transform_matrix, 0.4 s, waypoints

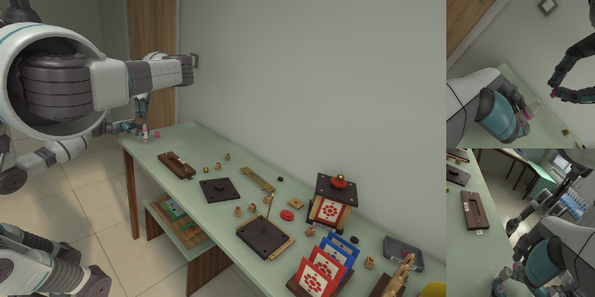R 637 184 163, 0 0 -100, -90 -43 0, 7, tips 22 43 153, 34 72 154, 9 68 155. L 637 189 57, 16 -97 -17, -99 -17 1, 20, tips 22 -37 153, 32 -78 155, 10 -78 155. Base. Camera -214 -753 649, 78 41 -47, 51 -86 10
right matrix: 0.434 -0.901 0.000 0.637 -0.901 -0.434 0.004 0.184 -0.003 -0.002 -1.000 0.163; gripper: 0.007; thumb: 0.022 0.043 0.153; index: 0.034 0.072 0.154; middle: 0.009 0.068 0.155
left matrix: 0.038 -0.986 0.164 0.637 -0.170 -0.168 -0.971 0.189 0.985 0.009 -0.174 0.057; gripper: 0.020; thumb: 0.022 -0.037 0.153; index: 0.032 -0.078 0.155; middle: 0.010 -0.078 0.155
base: 0.000 0.000 0.000

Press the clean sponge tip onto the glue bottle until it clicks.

right matrix: 0.434 -0.901 0.000 0.639 -0.901 -0.434 0.003 0.184 -0.002 -0.002 -1.000 0.149; gripper: 0.000; thumb: 0.023 0.048 0.152; index: 0.033 0.068 0.153; middle: 0.009 0.067 0.154
left matrix: 0.038 -0.985 0.167 0.637 -0.169 -0.171 -0.971 0.189 0.985 0.009 -0.173 0.056; gripper: 0.006; thumb: 0.023 -0.062 0.145; index: 0.032 -0.064 0.149; middle: 0.008 -0.066 0.150
